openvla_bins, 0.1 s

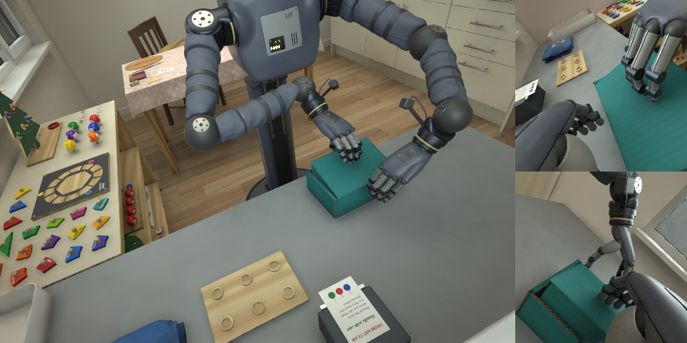R 254 -53 836, 30 83 48, 53 27 -80, 62, tips 15 8 124, 21 85 125, 5 85 126, -12 86 122, -28 87 109. L 339 31 763, 8 61 79, 88 -42 23, 72, tips 15 -3 125, 21 -90 125, 4 -90 125, -13 -91 122, -27 -91 109. Base. Camera 1410, -17 -74 -65

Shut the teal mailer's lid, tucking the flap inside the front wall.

128 129 129 129 127 129 164 128 128 128 128 128 128 127 128 127 128 128 128 128 128 128 128 128 128 128 128 128 191 128 128 128 128 128 128 128 128 128 128 128 128 128 128 128 128 128 128
